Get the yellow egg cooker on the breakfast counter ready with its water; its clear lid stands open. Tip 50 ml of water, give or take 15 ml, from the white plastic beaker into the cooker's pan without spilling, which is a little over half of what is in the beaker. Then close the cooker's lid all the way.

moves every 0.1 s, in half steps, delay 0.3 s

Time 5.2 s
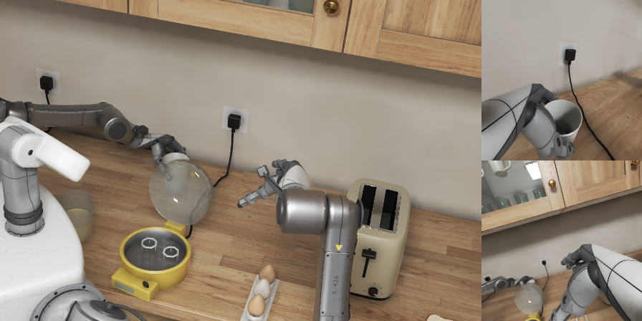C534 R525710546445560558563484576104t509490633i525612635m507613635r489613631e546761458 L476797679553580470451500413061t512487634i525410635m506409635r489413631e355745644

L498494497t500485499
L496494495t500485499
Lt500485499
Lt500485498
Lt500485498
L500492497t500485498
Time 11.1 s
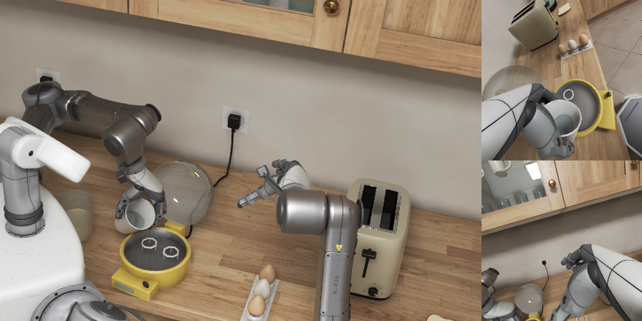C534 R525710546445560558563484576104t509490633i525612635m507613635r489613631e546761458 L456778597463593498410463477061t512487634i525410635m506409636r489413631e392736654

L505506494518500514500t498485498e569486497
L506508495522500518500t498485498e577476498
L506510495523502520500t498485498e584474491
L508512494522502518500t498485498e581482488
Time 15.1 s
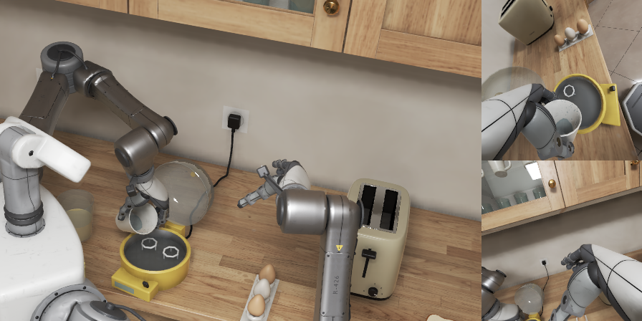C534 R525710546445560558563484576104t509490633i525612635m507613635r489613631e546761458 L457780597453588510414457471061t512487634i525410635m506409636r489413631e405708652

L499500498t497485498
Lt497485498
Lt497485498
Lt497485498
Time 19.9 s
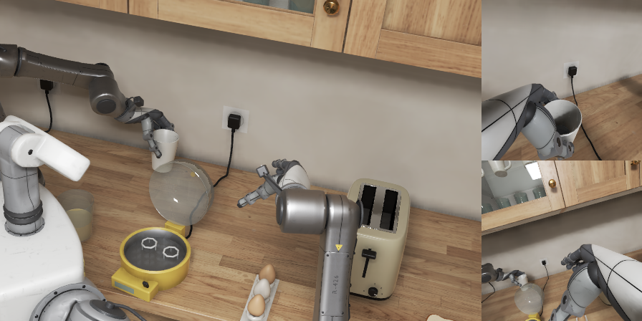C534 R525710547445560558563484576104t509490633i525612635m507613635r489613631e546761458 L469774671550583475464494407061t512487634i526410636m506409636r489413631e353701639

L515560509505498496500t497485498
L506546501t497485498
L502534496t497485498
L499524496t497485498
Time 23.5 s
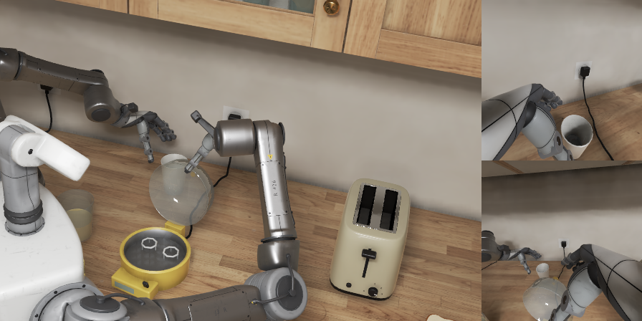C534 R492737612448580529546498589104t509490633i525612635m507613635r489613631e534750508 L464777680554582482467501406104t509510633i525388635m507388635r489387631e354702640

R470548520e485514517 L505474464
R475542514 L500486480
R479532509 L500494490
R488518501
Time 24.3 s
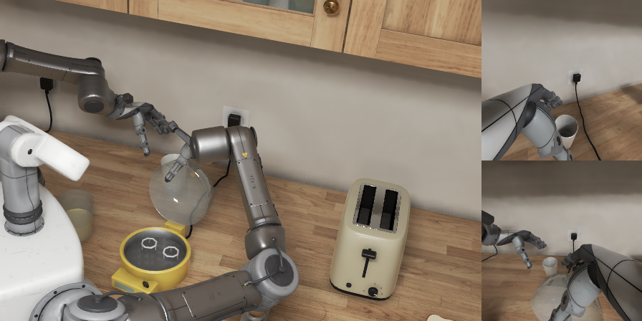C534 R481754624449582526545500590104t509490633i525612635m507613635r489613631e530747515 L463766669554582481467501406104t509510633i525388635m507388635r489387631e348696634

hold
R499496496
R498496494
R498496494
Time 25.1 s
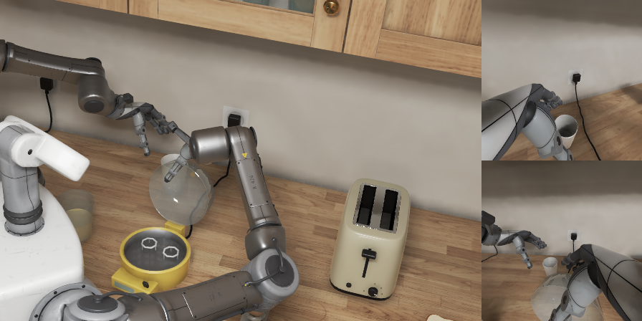C534 R481754624449582526545500589104t509490633i525612635m507613635r489613631e530747515 L463766669554582481467500406104t509510633i525388635m507388635r489387631e348696634

R481490456500498500500e518482481
R478480449500494500500e523470477
R475476438500492500500
R473478430500488500500r500497501
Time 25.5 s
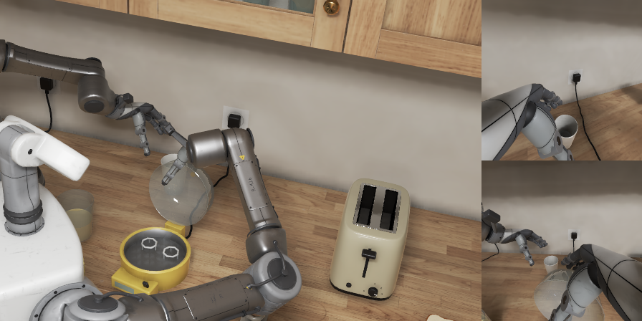C534 R479754620449582526545500589104t509490633i525612635m507613635r489615631e531747513 L463766669554582481467500406104t509510633i525388635m507388635r489387631e348696634

R469484420498486501500
R465492416498486501500
R467500414498486501500r499497501
R467510414498484501500
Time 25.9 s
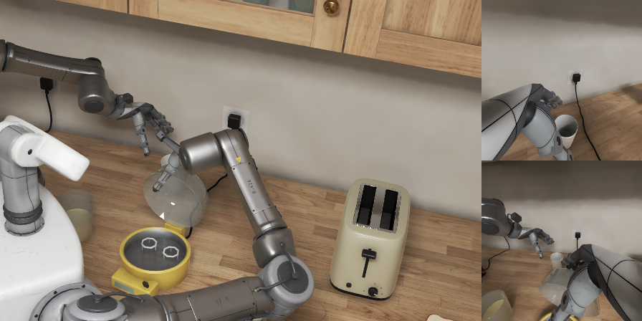C534 R473749606447582523539499592104t509490633i525612635m507613635r489615631e537743507 L463766669554582481467500406104t509510633i525388635m507388635r489387631e348696634

R466522417498484501500
R469532420497484500500e507540464
R470542425497484500500r500499500
R472550431498486501500
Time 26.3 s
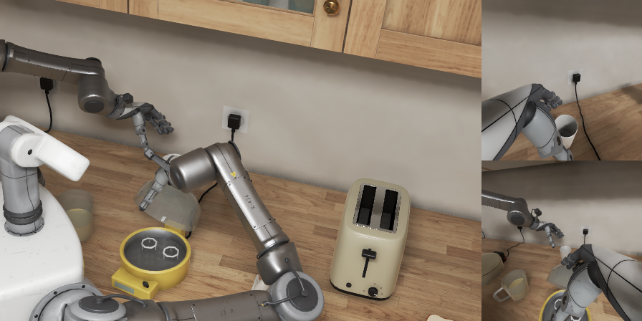C534 R466750588445582518529499596104t509490633i525612635m507613635r488613632e541745498 L463766669554582481467500406104t509510633i525388635m507388635r489387631e348696634

R476552440498486501500
R484550449500488500500
R488546461500490500500r500501500
R490540470498492501500
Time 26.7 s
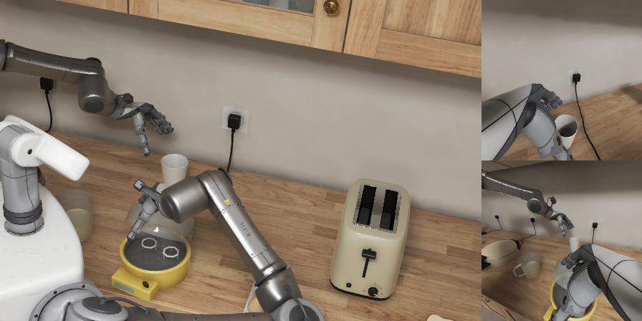C534 R460760573444582511519499598104t509490633i525612635m507613635r489612632e542754489 L463766669554582481467500406104t509510633i525388635m507388635r489387631e348696634

R491532479r500501499
R493526485r500501499
R495524486500498500500
R495522486r500501500
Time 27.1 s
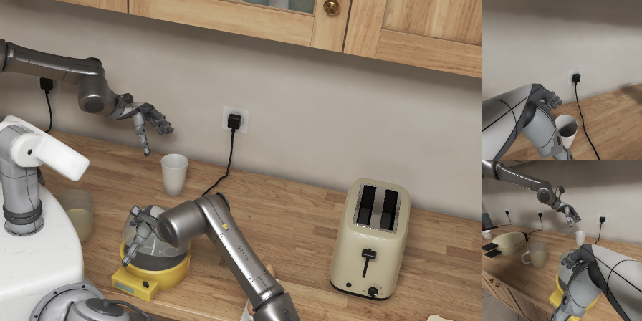C534 R457770565443582507512500599104t509490633i525612635m507613635r489612632e542762482 L463766669554582481467500406104t509510633i525388635m507388635r489387631e348696634

R495520491
R498518494
R499516496
R500516497
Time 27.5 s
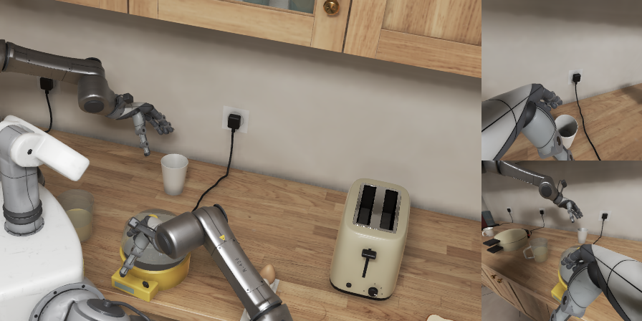C534 R456775563442582507511500599104t509490633i525612635m507613635r489613631e541766478 L463766669554582481467500406104t509510633i525388635m507388635r489387631e348696634

hold
R499502498r499502500
hold
hold
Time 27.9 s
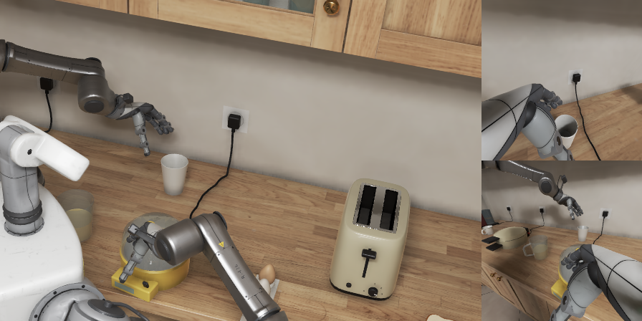C534 R456779562442581507511500599104t509490633i525612635m507613635r489612631e541769476 L463766669554582481467500406104t509510633i525388635m507388635r489387631e348696634

hold
R499504496
R499510496
Rr499502500
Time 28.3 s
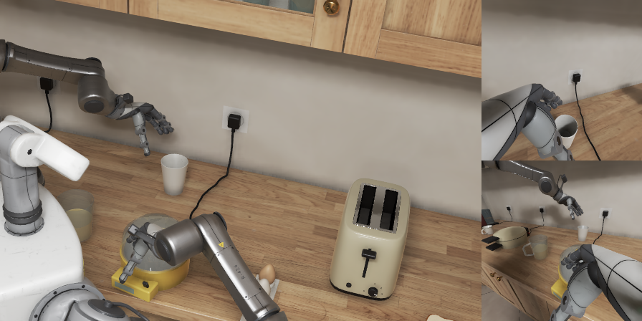C534 R456779563442582507511500599104t509490633i525612635m507613635r489613632e540769477 L463766669554582481467500406104t509510633i525388635m507388635r489387631e348696634

hold
R500502500
Rr497503499
R499498498
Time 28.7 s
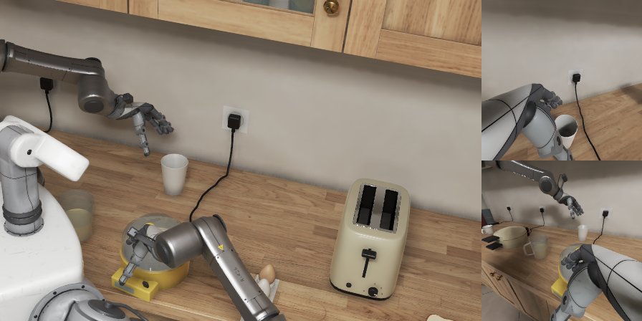C534 R456780562443582507511499599104t509490633i525612635m507613635r490612632e540770476 L463766669554582481467501406104t509510633i525388635m507388635r489387631e348696634

R495482491r496504499
R494460482500500500500r497504499
R496438475r500501500e513468510
R500424470r502498500
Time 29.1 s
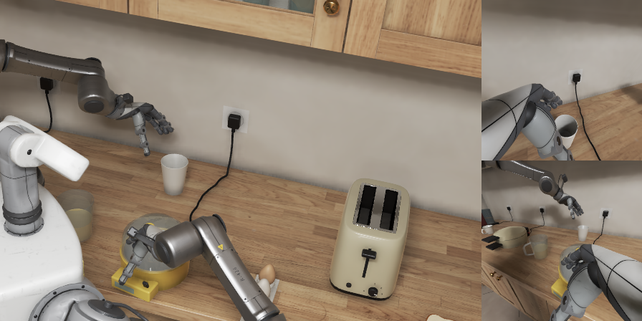C534 R456780562443582507511499599104t509490633i525612635m507613635r489613631e540770476 L463766669554582481467500406104t509510633i525388635m507388635r489387631e348696634

R512418466
R523416462
R529422462
R527434466
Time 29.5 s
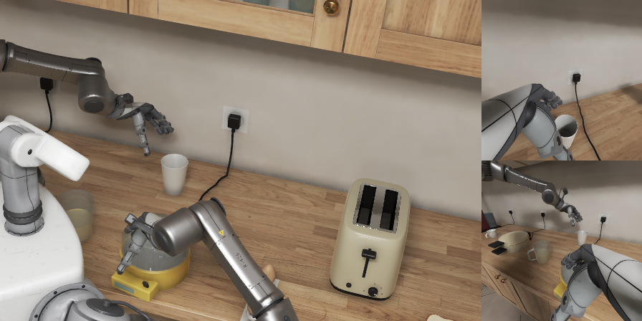C534 R456766557443582507511499599104t509490633i525612635m507613635r488614631e543763478 L463766669554582481467500406104t509510633i525388635m507388635r489387631e348696634

R520450474
R514466482
R507482489
L499498498
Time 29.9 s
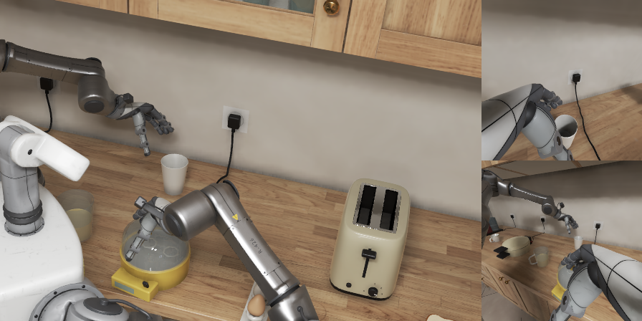C534 R462750550443582507512499599104t509490633i525612635m507613635r489613631e548751473 L463766669554582481467500406104t509510633i525388635m507388635r489387631e348696634

hold
hold
hold
hold
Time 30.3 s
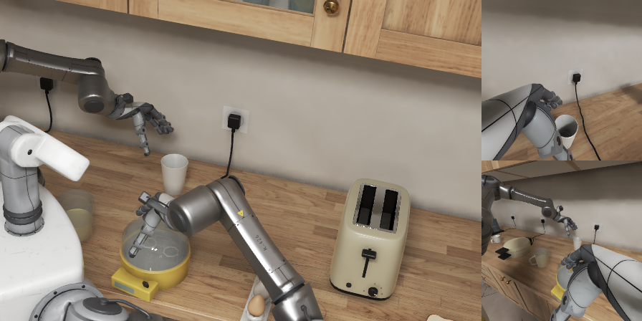C534 R463747549443582507511499599104t509490633i525612635m507613635r489613631e549748471 L463766669554582481467500406104t509510633i525388635m507388635r489387631e348696634

hold
hold
hold
hold
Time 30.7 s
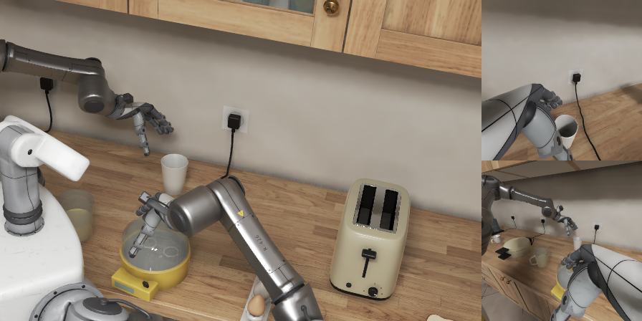C534 R463747549443582507511499599104t509490633i525612635m507613635r489613631e549748471 L463766669554582481467500406104t509510633i525388635m507388635r489387631e348696634

hold
hold
hold
hold
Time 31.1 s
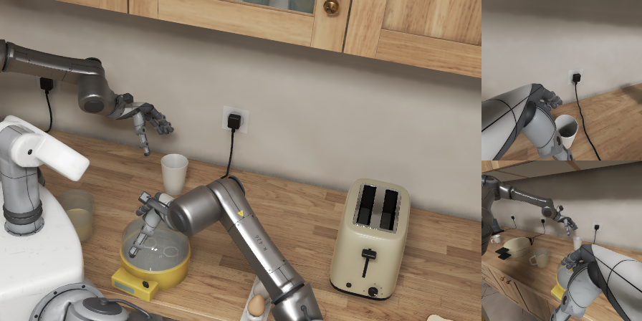C534 R463747549443582507511499599104t509490633i525612635m507613635r489613631e549748471 L463766669554582481467500406104t509510633i525388635m507388635r489387631e348696634

hold
hold
hold
hold
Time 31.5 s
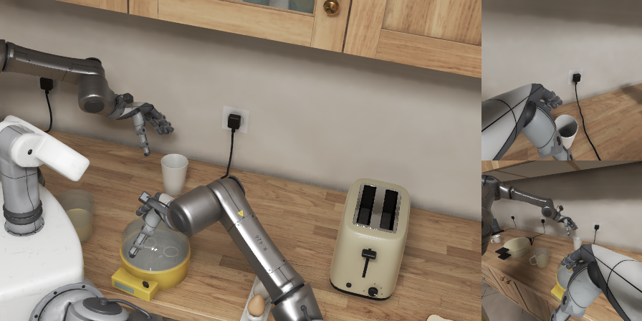C534 R463747549443582507511499599104t509490633i525612635m507613635r489613631e549748471 L463766669554582481467500406104t509510633i525388635m507388635r489387631e348696634

hold
hold
hold
hold
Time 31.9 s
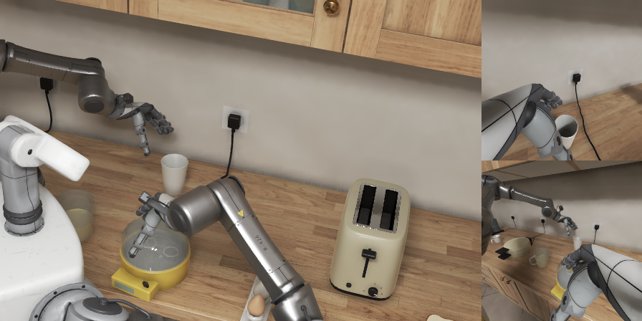C534 R463747549443582507511499599104t509490633i525612635m507613635r489613631e549748471 L463766669554582481467500406104t509510633i525388635m507388635r489387631e348696634

done
